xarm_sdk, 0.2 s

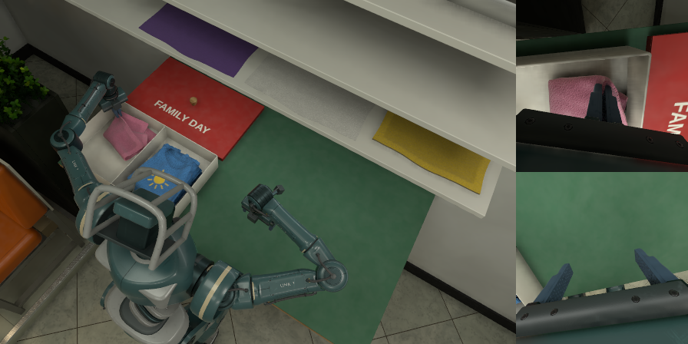R 343 -173 179, 9 3 -100, -8 -100 -3, 101. L 464 606 67, 0 1 -100, 95 -32 -1, 3. Base. Camera -132 -388 1420, 44 22 -87, 53 -85 5
right.set_servo_cartesian([343.1, -172.8, 179.1, -178.1, -5.2, -4.7])
right.set_gripper_position(777)
left.set_servo_cartesian([464.2, 606.4, 67.5, -179.6, -0.4, 71.2])
left.set_gripper_position(22)
base.move(0.0, 0.0, 0.0)

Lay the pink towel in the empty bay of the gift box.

right.set_servo_cartesian([343.0, -172.9, 179.2, -178.1, -5.2, -4.7])
left.set_servo_cartesian([468.8, 614.0, 59.9, -179.7, -0.3, 76.8])
left.set_gripper_position(20)
base.move(-0.1, -0.1, 0.0)
